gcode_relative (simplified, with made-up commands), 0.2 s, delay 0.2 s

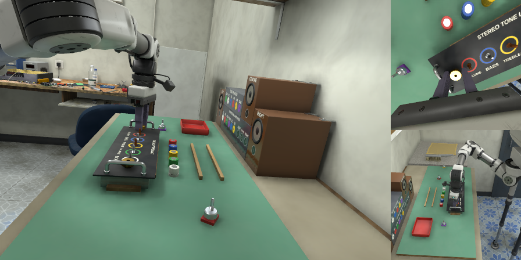R 636 104 66, -1 -1 -100, -43 -90 1, 29. Base. Camera 579 -616 272, 29 92 -27, 95 -27 12

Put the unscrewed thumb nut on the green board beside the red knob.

G91 G1 X0.0 Y0.0 Z0.0 A0.0 B0.1 C-22.1 S29.1
